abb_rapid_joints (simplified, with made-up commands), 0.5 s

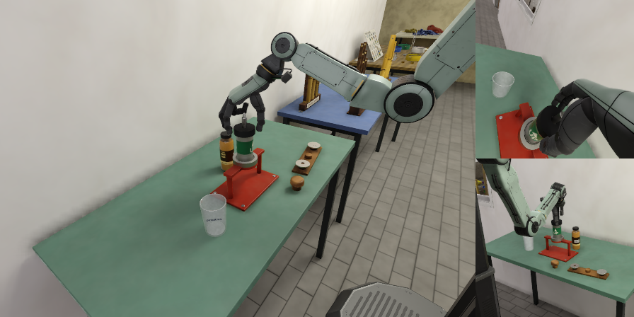R joints -15 18 96 18 -82 -29, 624 230 1055, 0 -1 -100, 69 72 -1, 75, tips 19 9 149, 30 103 150, 8 103 150, -13 48 80. Torso joints 839. Camera 94 780 1401, 61 -60 -52, -71 -70 -3
MoveAbsJ [-15.3,18.3,96.0,17.8,-82.0,-28.5], v10, fine, tool0;
g_MoveTo 75.1;
Set_thumb [18.9,8.9,148.8];
Set_index [30.4,102.8,150.1];
Set_middle [8.0,103.5,149.6];
Set_ring [-13.2,48.4,79.5];
Set_torso [838.5];

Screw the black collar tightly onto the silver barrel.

MoveAbsJ [-10.9,30.4,76.4,36.7,-97.7,-72.1], v200, fine, tool0;
Set_thumb [18.7,8.9,148.8];
Set_index [30.4,102.8,150.2];
Set_middle [8.0,103.7,149.6];
Set_ring [-13.2,47.9,79.3];
